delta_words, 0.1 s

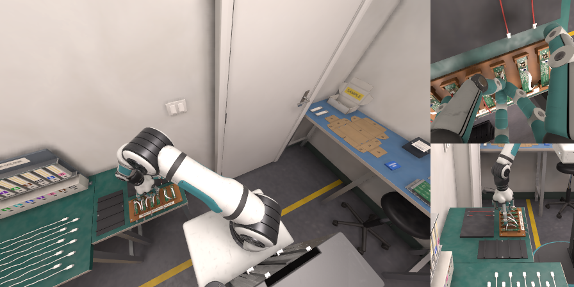R -356 873 345, 23 97 1, 67 -15 -72, 0, tips 0 -5 144, 89 -29 145, 6 6 145, -6 6 144, -89 -29 145. Base. Camera 1731, 0 77 63, 100 0 0

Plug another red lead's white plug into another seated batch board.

R right 1 up 2 away 2 tipnear 3 ccw 1t500504498i500500500m497497497r504498498l500500500
